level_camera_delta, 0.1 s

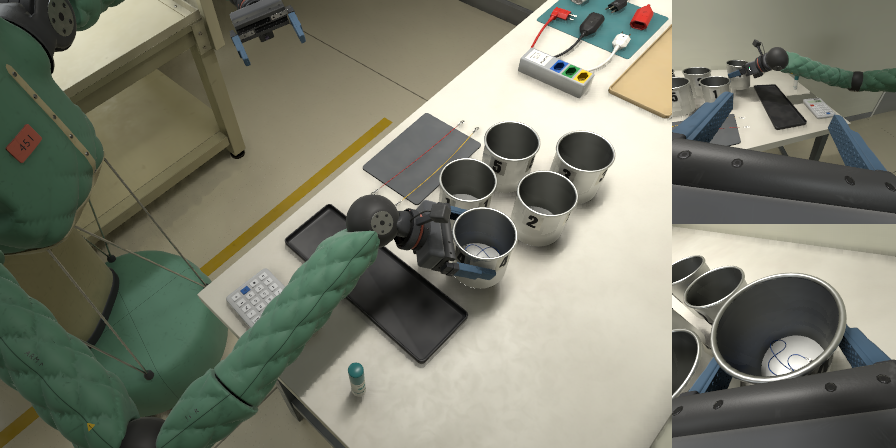R 183 824 515, 90 44 0, 0 0 -100, 101. L -187 689 926, 35 7 -93, -93 12 -34, 110. Camera 929, -7 82 57, 100 9 0

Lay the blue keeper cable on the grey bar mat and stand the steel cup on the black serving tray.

R463489515499489500487 L500500500500500500500
